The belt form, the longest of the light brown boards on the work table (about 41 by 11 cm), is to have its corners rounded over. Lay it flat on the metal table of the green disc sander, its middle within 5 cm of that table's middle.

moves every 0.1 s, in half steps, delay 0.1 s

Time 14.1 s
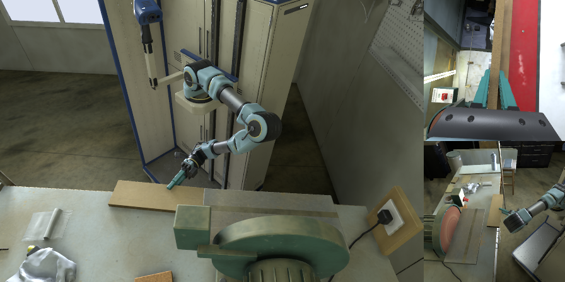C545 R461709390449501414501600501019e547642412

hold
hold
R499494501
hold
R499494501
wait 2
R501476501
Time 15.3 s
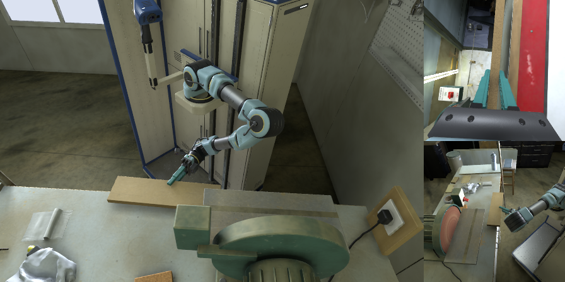C545 R463702390450498414499600498019e548638413

R559486508477496511500
R581486509477504511500e541496535
R593486511483510509500e543466539
R596476514492512503500e540434542
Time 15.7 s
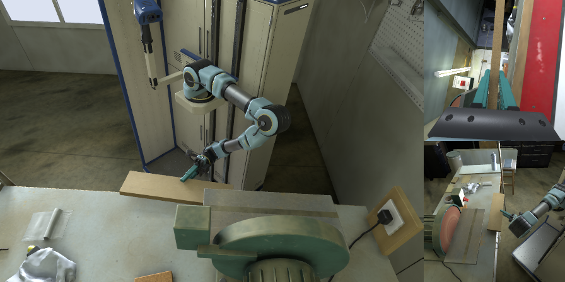C545 R477699392449481416490598484019e556640419

R593462516500512500500e533406544
R585444519504510496500e516386541
R578434518507504493500e486372523
R571424514508500491500e470368524
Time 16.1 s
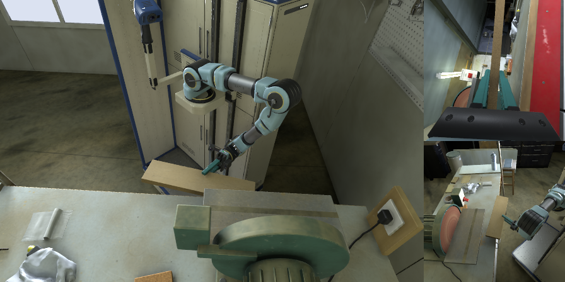C545 R497691396442484420490599487019e562621428

R567420509510498493500e471368541
R568418502510496493500
R568418494508494491500e448378544
R568422483508490491500e434394530
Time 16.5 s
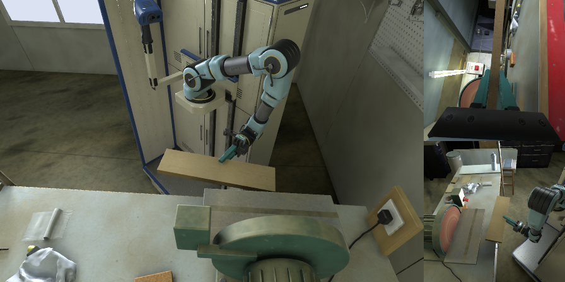C545 R515673398443497418498600498019e552585439

R569426470506490494500e438412532
R573436454504490496500
R575448442500490497500
R572462430499490499500
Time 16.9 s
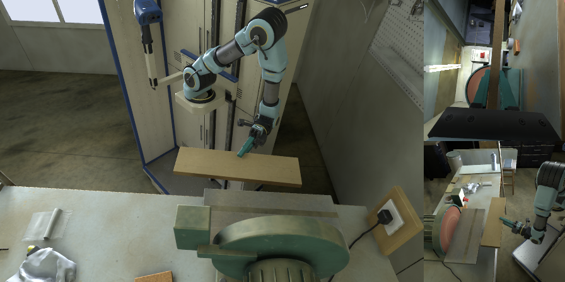C545 R529661390448504414501600504019e542571444

R566476425497492500500
R559488423493494501500
R552496428
R539500440494498503500
